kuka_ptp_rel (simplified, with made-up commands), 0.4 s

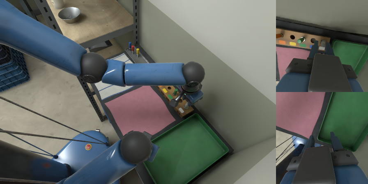R joints -7 -8 125 8 -103 -29, 413 -144 88, 22 17 -96, 63 -78 1, 56. L joints -25 42 53 -8 -83 35, 667 -29 84, 24 4 -97, 16 -99 0, 27. Torso joints 691. Base. Camera 340 -272 695, 19 51 -84, 93 -37 -1

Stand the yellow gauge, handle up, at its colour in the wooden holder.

R: PTP_REL {A1 0.16, A2 -0.01, A3 -0.05, A4 0.09, A5 0.03, A6 -0.13}
L: PTP_REL {A1 6.92, A2 -8.49, A3 17.75, A4 1.44, A5 -8.38, A6 -7.90}
